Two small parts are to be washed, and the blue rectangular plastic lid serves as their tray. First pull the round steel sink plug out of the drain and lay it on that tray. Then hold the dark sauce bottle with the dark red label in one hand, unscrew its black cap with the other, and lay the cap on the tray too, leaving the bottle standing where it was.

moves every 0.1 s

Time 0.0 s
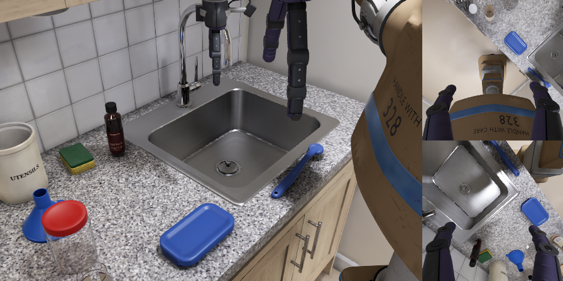C535 R502589458500600500506500400126t500426646i500574647e554503473 L521548356500600500494500600126t500575646i500426647e562488313

R501498499t500501500i500499500 L502499498
Rt500512500i500488500
R502496499
Rt500511499i500489499
Rt500507499i500490499
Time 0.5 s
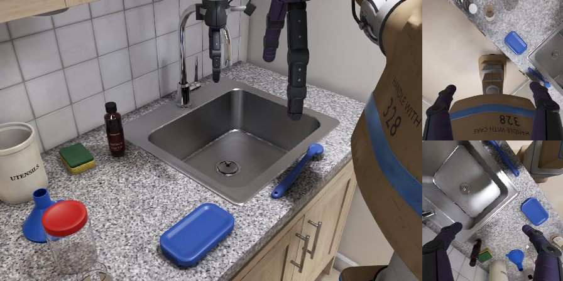C535 R502589458500600500506500400105t500439646i500560647e554502473 L521548356500600500494500600126t500575646i500426647e562488313

Rt500506500i500489500
R501498498t500505500i500488500
Rt500506500i500488500
Rt500507500i500488500
Rt500508500i500488500
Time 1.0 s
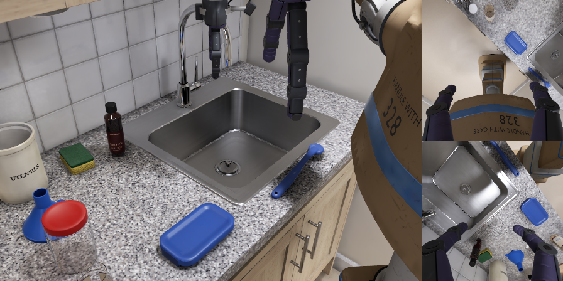C535 R502589458500600500506500400078t500449646i500543647e554502473 L521548356500600500494500600126t500575646i500426647e562488313

Rt500508500i500488500
Rt500508500i500488500
R502498501t500508500i500488500
R502498506501503501500t500508500i500495500
R502498514501507503500t500511500i500495500
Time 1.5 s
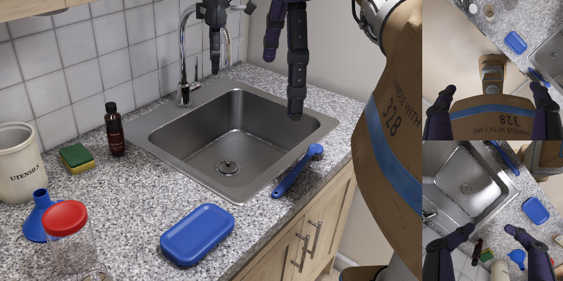C535 R502589460499600500503500400050t500461646i500528647e554502473 L521548356500600500494500600126t500575646i500426647e562488313

R504498522502511504500t500512500e512501508
R506498531503514505500t500505500e516501510
R508499538503517506500t500510498i500482495e520503512
R511502543503521507500t500502500i500498500e523507515
R516506547503524507500t500513497i500485495e527511517
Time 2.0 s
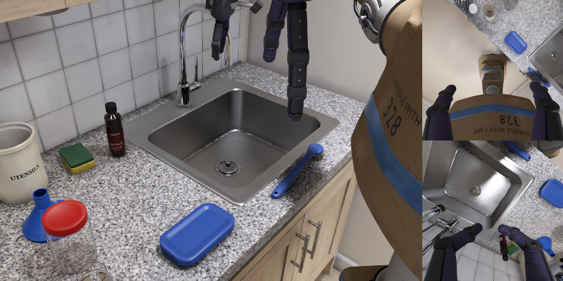C535 R506590479490599506473503404028t500474645i500518645e564504480 L521548356500600500494500600126t500575646i500426647e562488313

R521511548502525507500t500500501i500508502e528515519
R525517547501527506500e528519520
R528524544500528505500e528523520
R529531537500527504500
R530539530499527503500e523533519
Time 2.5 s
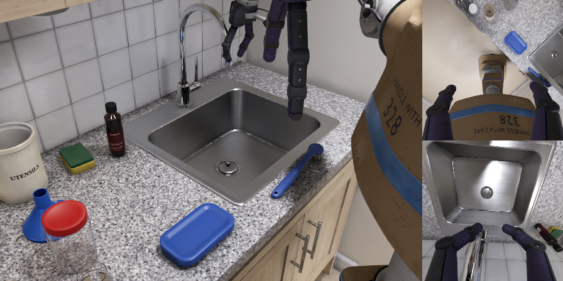C535 R518602501485598511432498427034t500474646i500525646e579515490 L521548356500600500494500600126t500575646i500426647e562488313

R529545521499525502500e519538518
R525549511498523501500e513541516
R521551502498520500500e506541513
R515549494499517499500e500541511
R510548488500513499500e495541509
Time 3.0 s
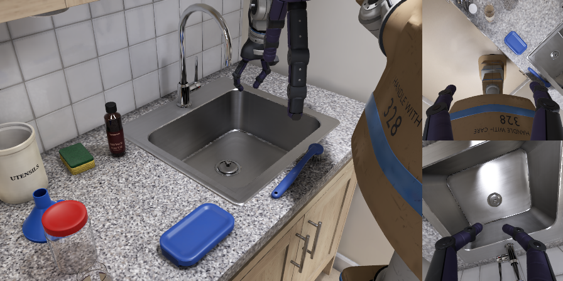C535 R528628504488599512410495456034t500474646i500525646e585535497 L521548356500600500494500600126t500575646i500426647e562489313

R505543484501510498500e488536506
R500537482502508498500e484530504
R498532482503506499500e481527502
R494525484504504500500e480521500 L502499499
R493519486505502500500
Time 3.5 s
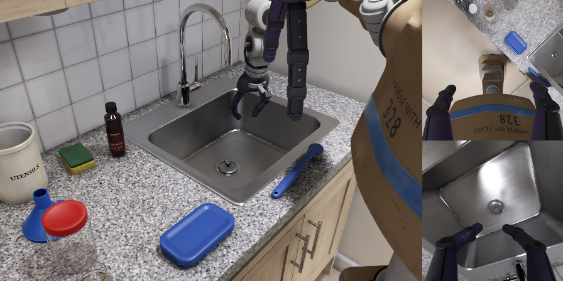C535 R527646497492598518406498466034t500474646i500525646e578550499 L521548356500600500494500600126t500575646i500426647e562489313

R492513489506501500500
R491509492506500501500
R491505495506500502500e485508498
R492502497506499502500e486504498
R494500498505499502500e487502498
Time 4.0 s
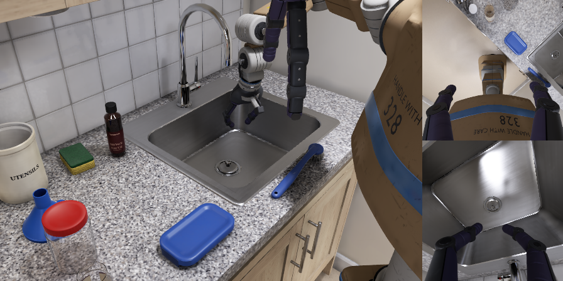C535 R522650494490596528406500466034t500474646i500525646e569555497 L521548356500600500494500600126t500575646i500426647e562488313

R496499499504500501500e489499499
R498498500e491497500
R500498500501500500500
hold
hold
hold
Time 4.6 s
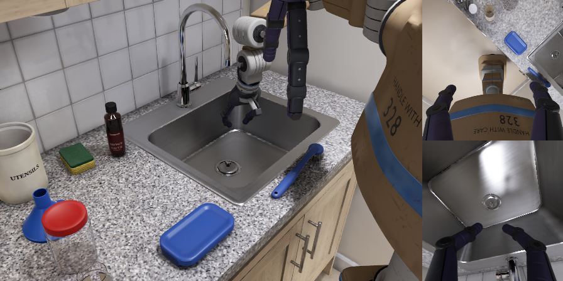C535 R520650495489595530406500466034t500474646i500525646e566554497 L521548356500600500494500600126t500575646i500426647e562489313

hold
hold
R502497498
hold
R502497498
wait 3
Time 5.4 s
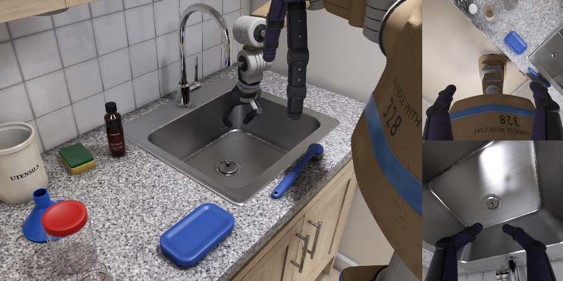C535 R521650494489595530406500466034t500474646i500525646e566554497 L521548356500600500494500600126t500575646i500426647e562489313

R501500499 L502501498
R501504499e501509500 L502506498e502504498
R501511499e502518500 L502513498e504510496
R502518499e502524500 L502519498e504517496
R501524499e500526500 L502524499e501520496
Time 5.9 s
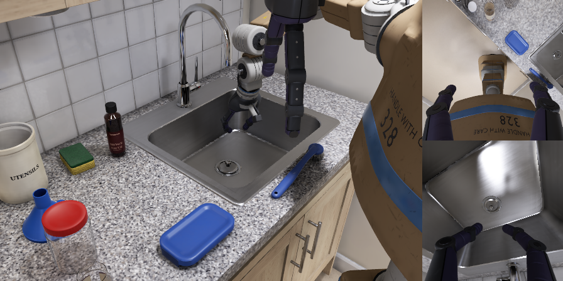C535 R521656494489595530406500466034t500474646i500525646e567560497 L521555356500600500494500600126t500575646i500426647e563492311

R501525499e500526500 L501526499e499521496
R501523499e500525500 L501524498e499521498
R501519499e501523500 L501520498e500521499
R501519499e501523500 L502520498e501521500
R501520499e500523500 L502520499e501521501
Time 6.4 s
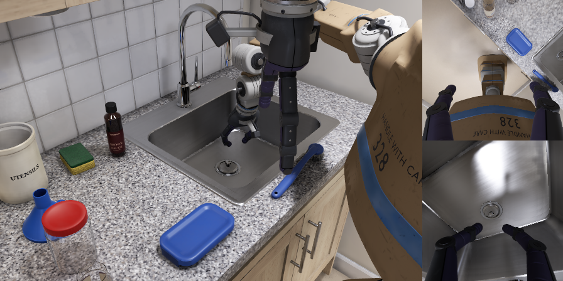C535 R521669494489595530406500466034t500474646i500525646e567573497 L521567356500600500494500600126t500575646i500426647e563502309

R501520499e500522500 L502520499e501521501
R501519499e500523500 L502520499e501522501
R501519499e501524500 L502520498e501522501
R501519499e500523500 L501520498e500521501
R501519499e500522500 L501520499e500521501
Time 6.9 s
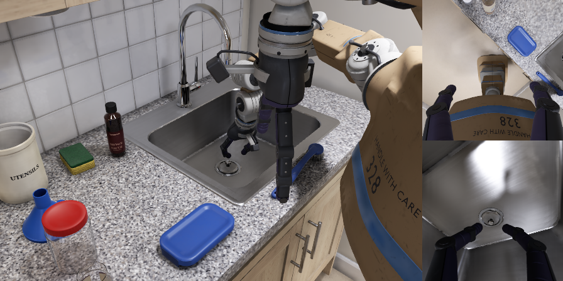C535 R521680494489595530406500466034t500474646i500525646e567584497 L521578356500600500494500600126t500575646i500426647e564512308

R501517499e500522500 L501518499e501521501
R502514499e502521501 L502515498e503521502
R501507499e502514501 L502507498e504514502
L502502499
R501498499
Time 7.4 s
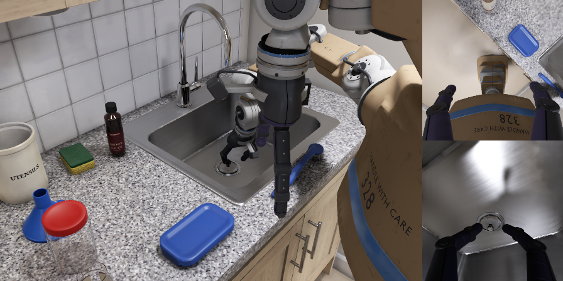C535 R521685494489595530406500466034t500474646i500525646e568592497 L521583356500600500494500600126t500575646i500426647e566520308

hold
hold
hold
R500501503
R499503507
R497507513
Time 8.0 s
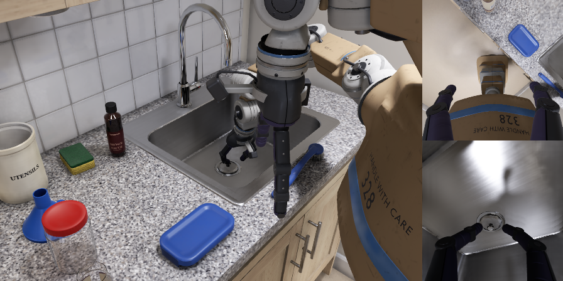C535 R520686496489595530406500466034t500474646i500525646e568592497 L521583356500600500494500600126t500575646i500426647e565520308

R496511519
R494515524501500501500
R494516525
R495517522
R495517518
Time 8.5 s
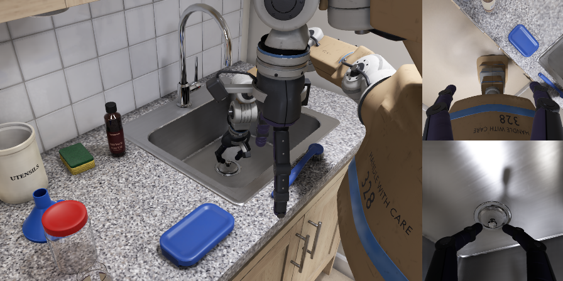C535 R517695508489595531406500466034t500474646i500525646e567595497 L521583356500600500494500600126t500575646i500426647e565520308

R497516511
R499513506
R500509503
R500505501
R501502499
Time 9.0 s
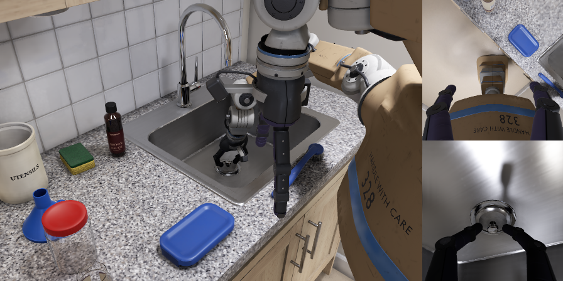C535 R516701511489594531406500466034t500474646i500525646e565599496 L521583356500600500494500600126t500575646i500426647e565520308

hold
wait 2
R500498500t500505500i500495500
hold
Rt500505500i500495500
Rt500505500i500495500
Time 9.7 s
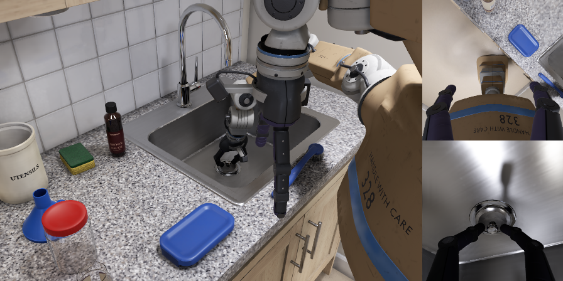C535 R516701512489594531406500466025t500479646i500521647e565599496 L521583356500600500494500600126t500575646i500426647e565520308

Rt500505500i500495500
Rt500505500i500495500
Rt500501500i500495500
Rt500506498i500491497
Rt500518491i500474487
Rt500529484i500461475
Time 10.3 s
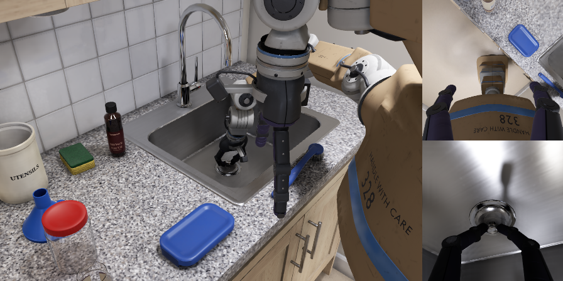C535 R516702512489594531406500466015t500484646i500515646e565599496 L521583356500600500494500600126t500575646i500426647e565520308

Rt500531482i500458471
R501494499t500531482 L502499498
R501489499t500530483i500458472
R498480496
R494473492500499500500
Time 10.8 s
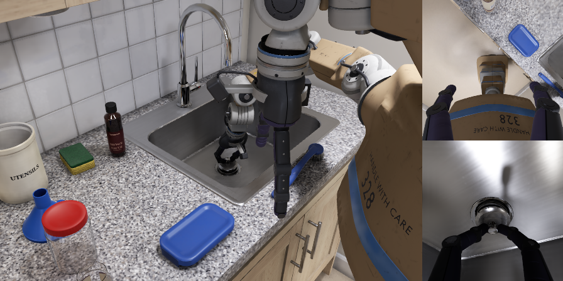C535 R515697511488594531406500466013t500485645i500515646e566597496 L521583356500600500494500600126t500575646i500426647e565520307

R488464487
R484459483
R480455479500499500500
R478456477
R481463480e479499494
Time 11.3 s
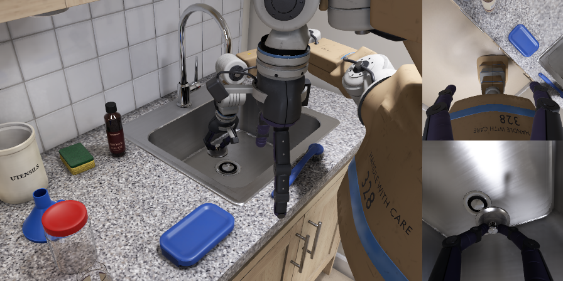C535 R505676502487594531407499464013t500485645i500515646e563594496 L521583356500600500494500600126t500575646i500426647e565520308

R485472484e480491495
R489478487e482483496
R490478488500499500500e483479496
R489476486e482475494 Le498502503
R485470481500498500500e479469490 Le497502503
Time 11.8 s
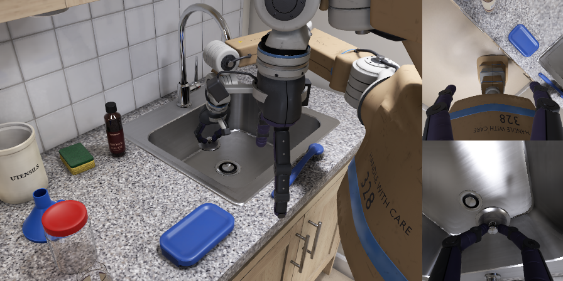C535 R499665495487594530407499463013t500485645i500515646e554586493 L521583356500600500494500600126t500575646i500426647e565520308

R482464477500498500500e477464487
R485466470500495499500e478466485
R488469462501492500500e478471483
R493477454500489500500e481474483
R496483448500486500500e481474481
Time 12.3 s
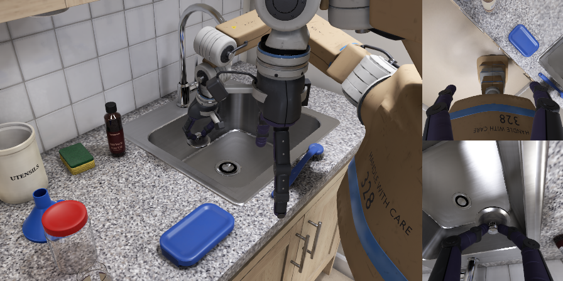C535 R492651477483594529413500451013t500485645i500515646e544570486 L521583356500600500494500600126t500575646i500426647e565520308

R498486445500484499500e480473477
R499487443500483500500e480476475
R500489443499483500500e480482474
R501490443499483499500e481482473
R502491443499481499500e482480469
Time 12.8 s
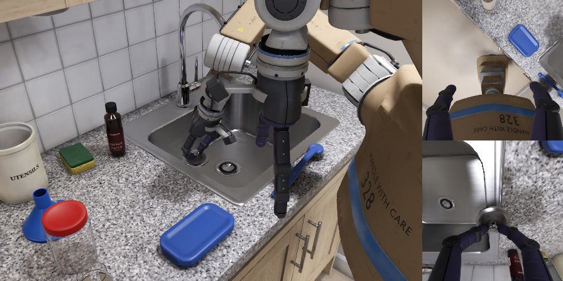C535 R491646448476594523431501427013t500485645i500515646e533557473 L521583356500600500494500600126t500575646i500426647e565520308

R505493445499480500500e485483470
R509496445499479500500
R511498448499478500500
R512500448499477500500
R513501449500478500500
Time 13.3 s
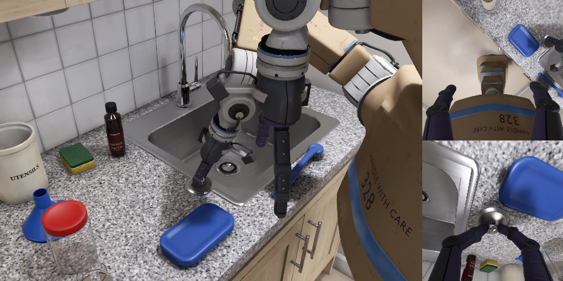C535 R495645421469594512464500407013t500485645i500515646e526551457 L521583356500600500494500600126t500575646i500426647e565520308

R512504454500482499500
R511507458500485499500e487500470
R509509468499490500500e489503475
R507510477499494500500e491506479
R505508485
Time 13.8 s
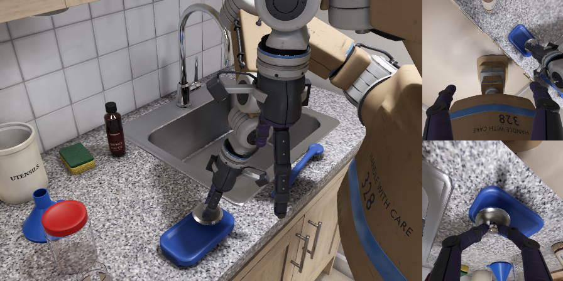C535 R499650404468594506483500401013t500485645i500515646e519552442 L521583356500600500494500600126t500575646i500426647e565520308

R503506491t500529484i500457471
R502502495
hold
hold
hold
R501501499
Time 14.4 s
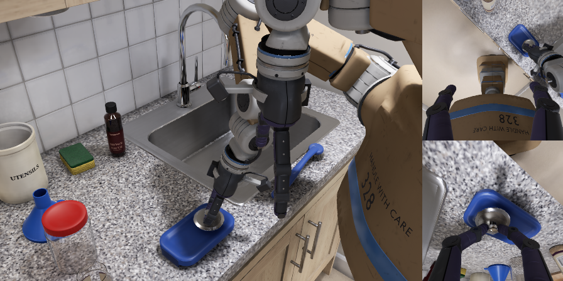C535 R500651402468595505483500401013t500485645i500515646e518553440 L521583356500600500494500600126t500575646i500426647e565520308

R501503499
R501503499
R501502499t500523489i500466480
Rt500508497i500487495
Rt500499500i500501500
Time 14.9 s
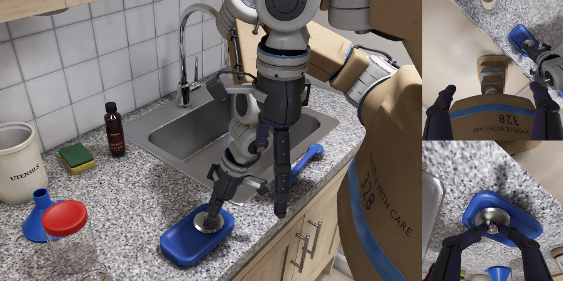C535 R500653402468595505483500401015t500484645i500516646e517554439 L521583356500600500494500600126t500575646i500426647e565520308

Rt500497500i500503500
Rt500497500i500503500
hold
hold
Rt500499500i500501500
Rt500498500i500502500
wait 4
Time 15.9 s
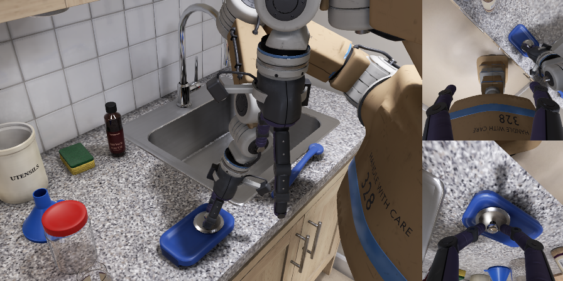C535 R500653402468595505483500401025t500479645i500521646e517554439 L521583356500600500494500600126t500575646i500426647e565520308

R501495499t500490500i500509500
R501490500
R499483502500500501500
R495478506501501501500
R489476513501501501500
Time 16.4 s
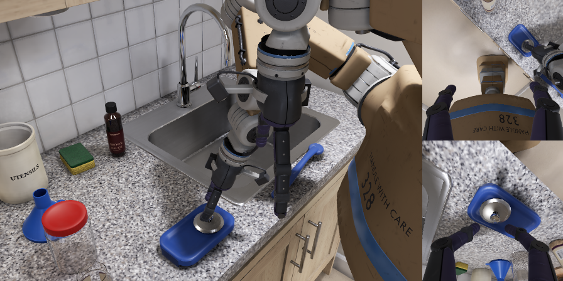C535 R498646404467594506482500402044t500469645i500529646e520551442 L521583356500600500494500600126t500575646i500426647e565520308

R482475521501501501500
R475476529500502502500
R471478535501502502500
R469480537501502502500e516499529
R468480537501502503500
